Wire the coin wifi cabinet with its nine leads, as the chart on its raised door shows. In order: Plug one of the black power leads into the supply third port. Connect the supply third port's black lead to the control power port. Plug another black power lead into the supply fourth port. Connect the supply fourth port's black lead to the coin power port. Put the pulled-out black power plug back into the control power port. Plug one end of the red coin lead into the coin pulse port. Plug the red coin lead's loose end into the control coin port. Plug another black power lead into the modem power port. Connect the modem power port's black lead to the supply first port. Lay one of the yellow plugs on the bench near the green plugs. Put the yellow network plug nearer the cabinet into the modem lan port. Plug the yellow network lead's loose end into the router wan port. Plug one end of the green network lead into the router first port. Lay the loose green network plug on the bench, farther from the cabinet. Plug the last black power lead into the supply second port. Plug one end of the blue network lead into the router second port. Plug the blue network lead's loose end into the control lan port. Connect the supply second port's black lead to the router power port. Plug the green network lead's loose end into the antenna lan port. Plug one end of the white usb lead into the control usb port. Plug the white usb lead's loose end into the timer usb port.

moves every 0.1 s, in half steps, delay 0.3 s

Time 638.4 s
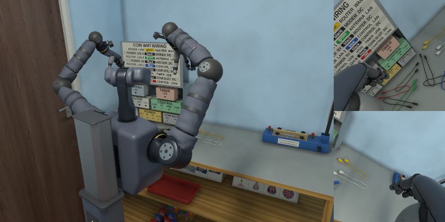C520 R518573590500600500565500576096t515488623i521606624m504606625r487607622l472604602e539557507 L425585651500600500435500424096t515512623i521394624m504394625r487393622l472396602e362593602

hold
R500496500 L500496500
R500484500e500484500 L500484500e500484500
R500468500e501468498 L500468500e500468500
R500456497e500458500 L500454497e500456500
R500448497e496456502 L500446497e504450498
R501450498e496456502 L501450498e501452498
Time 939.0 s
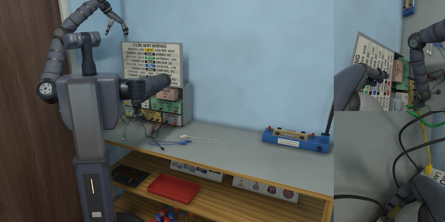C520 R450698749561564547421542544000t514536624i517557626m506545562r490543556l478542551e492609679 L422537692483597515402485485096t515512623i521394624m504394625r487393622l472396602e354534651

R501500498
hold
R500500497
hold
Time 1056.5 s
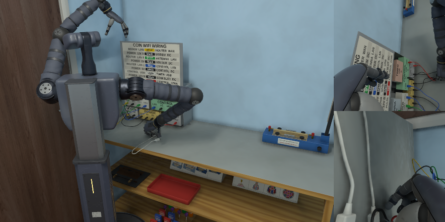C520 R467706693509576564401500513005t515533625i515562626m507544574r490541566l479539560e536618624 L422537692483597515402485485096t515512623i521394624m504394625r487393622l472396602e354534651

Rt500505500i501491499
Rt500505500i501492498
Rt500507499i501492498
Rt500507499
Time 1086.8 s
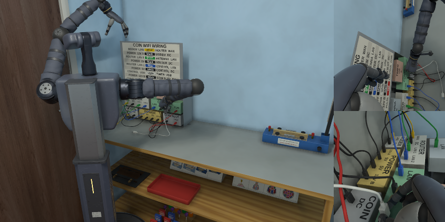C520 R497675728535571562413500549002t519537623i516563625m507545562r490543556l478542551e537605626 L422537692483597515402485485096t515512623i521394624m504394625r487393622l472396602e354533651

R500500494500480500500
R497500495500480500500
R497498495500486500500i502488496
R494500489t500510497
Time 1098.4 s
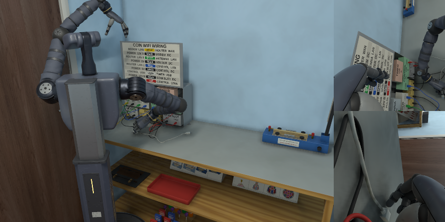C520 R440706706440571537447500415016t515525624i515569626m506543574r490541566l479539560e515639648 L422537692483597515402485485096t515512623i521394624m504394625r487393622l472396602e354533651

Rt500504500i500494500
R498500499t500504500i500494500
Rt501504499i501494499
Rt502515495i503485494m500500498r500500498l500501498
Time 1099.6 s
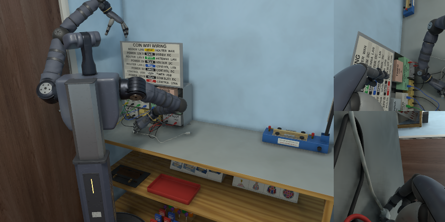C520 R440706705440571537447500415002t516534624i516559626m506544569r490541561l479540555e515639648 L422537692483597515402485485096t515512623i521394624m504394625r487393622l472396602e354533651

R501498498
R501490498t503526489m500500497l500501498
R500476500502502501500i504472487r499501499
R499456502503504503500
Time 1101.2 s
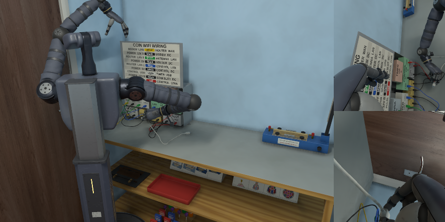C520 R459679701441541570422491439002t515534624i517559626m507545563r490542556l478542551e535624619 L422537692483597515402485485096t515512623i521394624m504394625r487393622l472396602e354533651

R529482509509532514500e508478478
R526486512508532512500e507480482
R524488515506532511500
R520490520505532510500
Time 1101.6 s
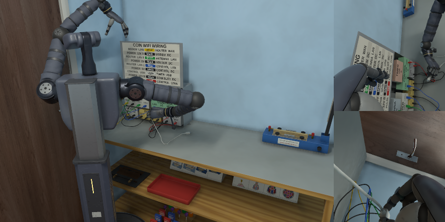C520 R467674702453529583412484456002t515534624i517559626m507545563r490542556l478542551e537619613 L422537692483597515402485485096t515512623i521394624m504394625r487393622l472396602e354534651

R517492523505532510500
R516494524505532510500
R515494526503534508500
R512494526502534510500
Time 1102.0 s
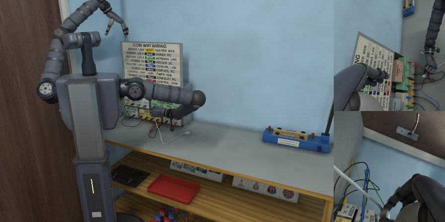C520 R473671707472522593405479477002t515534624i517559626m507545563r490542556l478542551e538618610 L422537692483597515402485485096t515512623i521394624m504394625r487393622l472396602e354534651

R512496526501534508500
R512498526499534507500
R515498526496532507500
R516498524493530505500
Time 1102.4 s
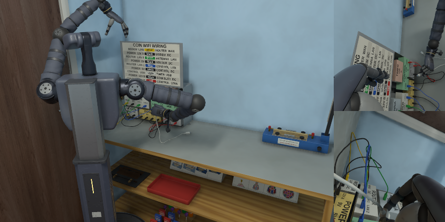C520 R477670713497519598404472503002t515534624i517559626m507545563r490542556l478542551e536626605 L422537692483597515402485485096t515512623i521394624m504394625r487393622l472396602e354534651

R516496524489528501500
R514494520485522495500
R515494516481516494500
R516496512477512493500
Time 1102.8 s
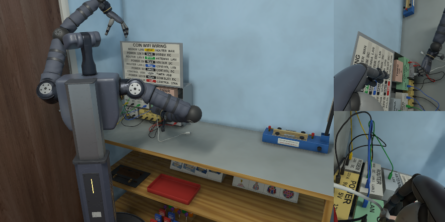C520 R481670718516524596408469523002t515534624i517559626m507545563r490542556l478542551e527643597 L422537692483597515402485485096t515512623i521394624m504394625r487393622l472396602e354534651

R518500510473508495500
R516500509469506497500e466532526
R517502504464502498500e491512535
R516502500464500498500e513494537
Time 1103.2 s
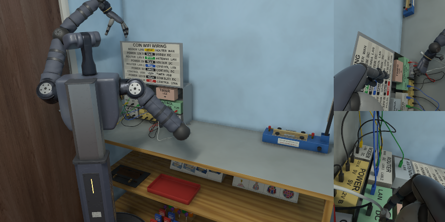C520 R485669721528536589410478537002t515534624i517559626m507545563r490542556l478542551e511661594 L422537692483597515402485485096t515512623i521394624m504394625r487393622l472396602e354534651

R517502496466500500500
R519500493464500498500
R520504501470504498500
R520512520479510497500
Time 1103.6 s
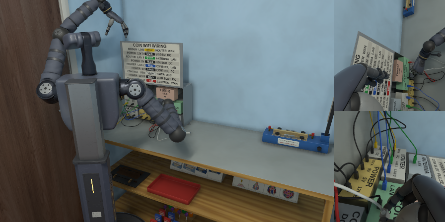C520 R488671721530557577410490543002t515534624i517559626m507545563r490542556l478542551e512661601 L422537692483597515402485485096t515512623i521394624m504394625r487393622l472396602e354534651

R515518526486510498500t504526489r500501500
R510512519
R506506508
R502502501
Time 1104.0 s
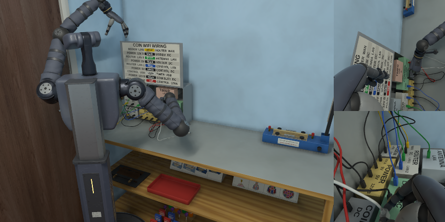C520 R493673723534570563412499548002t515534624i517559626m507545563r490543556l478542551e515658610 L423537692483597515402485485096t515512623i521394624m504394625r487393622l472396602e354534651

hold
hold
hold
R506500508
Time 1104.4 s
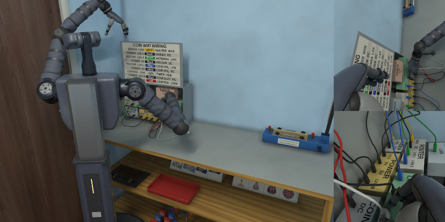C520 R494674724535571562413500549003t516534624i517559626m507545563r490543556l478542550e515658611 L422537692483597515402485485096t515512623i521394624m504394625r487393622l472396602e354534651

R511502515
R508502512
R502500507
R499498507
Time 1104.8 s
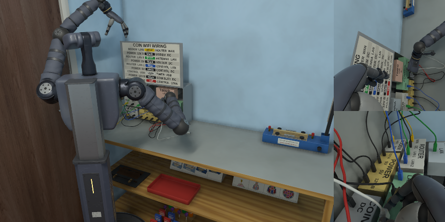C520 R495675726535571562413500549003t516534624i517559626m507545563r490543556l478542550e515658612 L422537692483597515402485485096t515512623i521394624m504394625r487393622l472396602e354534651

R496498507
R500502506
R507506501
R511502499
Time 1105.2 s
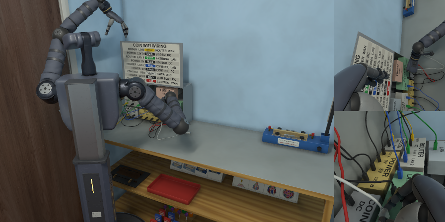C520 R495674727535571562413500549002t518534624i517559626m507545563r490543556l478542550e515658613 L422537691483597515402485485096t515512623i521394624m504394625r487393622l472396602e354534651

R511498499
R506498502500502500500
R502498507
R502500510
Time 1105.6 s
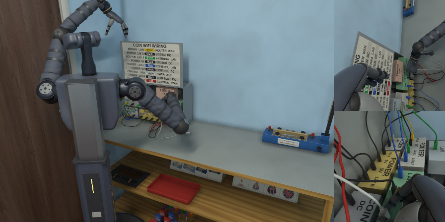C520 R496675727534571562412500548002t518534624i517559626m507545563r490543556l478542550e516657612 L422537692483597515402486485096t515512623i521394624m504394625r487393622l472396602e354534651

R503502508t500526489i505472486
R505504507
hold
hold
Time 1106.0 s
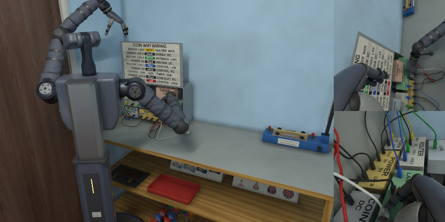C520 R495674727535571561413500549002t519534624i516559626m507545563r490543556l478542550e515658613 L422537691483597515402486485096t515512623i521394624m504394625r487393622l472396602e354534651

hold
R509502508t500531486i507468483
R512502510t500532485i507467482
R515502513
R520502517t499532485i507466481
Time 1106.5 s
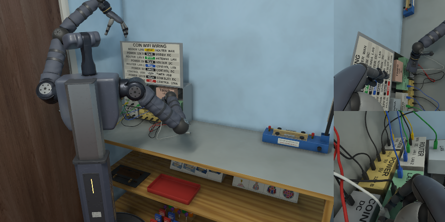C520 R495675727535571561413500549002t518534624i516559625m507545563r490543556l478542550e515658613 L422537691483597515402486485096t515512623i521394624m504394625r487393622l472396602e354534651

R518502519
R517502520t501532485i507467482
R517504517
R517504514
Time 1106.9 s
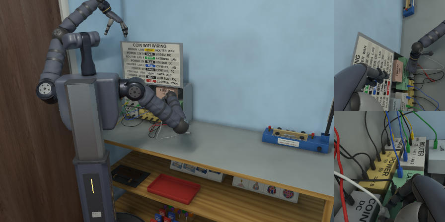C520 R496674728534571561413500549002t519535624i516559626m507545563r490543556l478542550e516657614 L422536691483597515402486485096t515512623i521394624m504394625r487393622l472396602e354534651

R517502514
R515502516
R508502509
R503502503
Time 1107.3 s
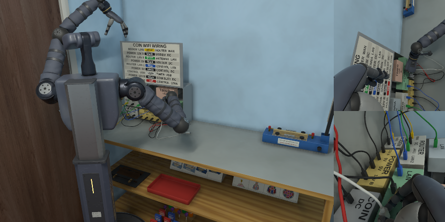C520 R496675729534571561413500548002t519535624i516559625m507545563r490543556l478542550e516657615 L422537691483597515402486485096t515512623i521394624m504394625r487393622l472396602e354534651

R502502501
hold
hold
Rt501525489i505474488
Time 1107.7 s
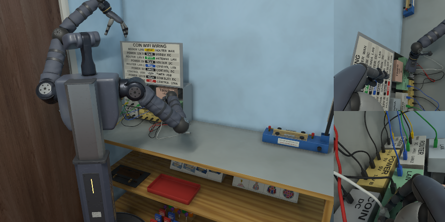C520 R496675728535571561413500549002t518535624i516559625m507545563r490543556l478542550e516657614 L422537692483597515402485485096t515512623i521394624m504394625r487393622l472396602e354534651

Rt500509497i501491497
Rt500499500i500501500
Rt500498500i500502500
Rt500497500i500503500
Rt500496500i500503500
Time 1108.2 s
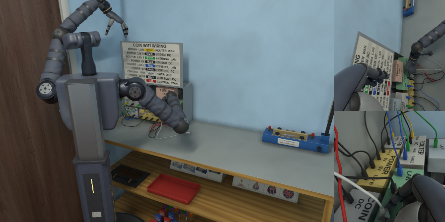C520 R496675728535571561413500549003t518534624i516559626m507545563r490543556l478542550e515657614 L422537692483597515402485485096t515512623i521394624m504394625r487393622l472396602e354534651

Rt498493500i499507499m500500502r500498503l500498504
Rt498495500m500499507r500499503l500499503
Ri500503500m500499505r500498506l501498506
Rr500499504l501499502
